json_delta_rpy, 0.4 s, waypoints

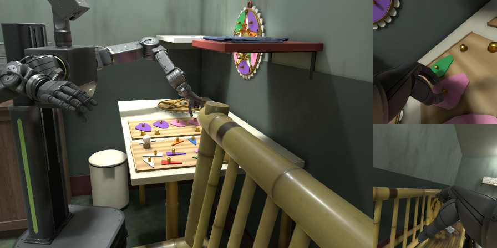R 390 -577 258, 72 1 -69, 53 -65 54, 81, tips 13 -10 103, 18 89 104, 3 90 105, -11 90 102, -24 88 86. L 570 220 50, 1 0 -100, -87 -50 -1, 29, tips 13 -18 105, 20 -60 106, 5 -60 105, -8 -34 55, -17 -33 50. Base. Camera 694 -1237 437, -11 95 -29, 99 12 1

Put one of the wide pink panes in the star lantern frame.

{"right": {"index": {"index_x": 0.0, "index_y": -0.1, "index_z": 0.0}, "middle": {"middle_x": 0.0, "middle_y": -0.1, "middle_z": 0.0}, "ring": {"ring_x": 0.0, "ring_y": -0.1, "ring_z": 0.0}}, "left": {"position": {"x": -3.2, "y": -2.5, "z": -20.3}, "rotation": {"roll": -0.5, "pitch": 0.5, "yaw": 0.0}, "grip": 0.17, "thumb": {"thumb_x": 0.1, "thumb_y": -7.5, "thumb_z": 0.0}, "index": {"index_x": 0.0, "index_y": 10.1, "index_z": 0.1}, "middle": {"middle_x": 0.0, "middle_y": 8.3, "middle_z": 0.0}, "ring": {"ring_x": -0.1, "ring_y": -0.2, "ring_z": -0.1}, "little": {"little_x": -0.6, "little_y": 0.0, "little_z": 0.7}}}
